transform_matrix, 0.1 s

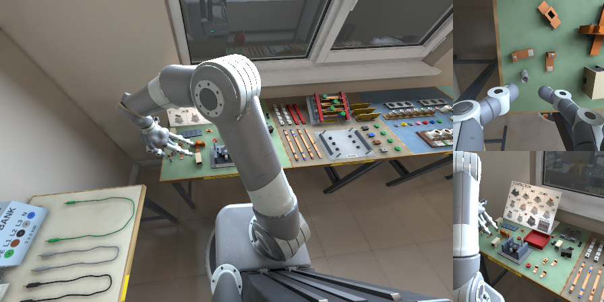R 436 419 84, -1 -8 -100, 2 -100 8, 28, tips 0 -26 176, 30 125 157, 0 25 178, -30 123 159. Base. Head -3 56. Camera 11 153 703, 56 -3 -83, -6 -100 0
matrix: 1.000 0.021 -0.006 0.436 0.021 -0.996 -0.082 0.419 -0.007 0.082 -0.997 0.084; gripper: 0.028; thumb: 0.000 -0.026 0.176; index: 0.030 0.125 0.157; middle: 0.000 0.025 0.178; ring: -0.030 0.123 0.159
base: 0.000 0.000 0.000
head: -0.060 0.974

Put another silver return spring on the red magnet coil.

matrix: 1.000 0.022 -0.002 0.436 0.022 -0.997 -0.075 0.418 -0.004 0.075 -0.997 0.079; thumb: 0.000 -0.027 0.176; middle: 0.000 0.024 0.178; ring: -0.030 0.125 0.156
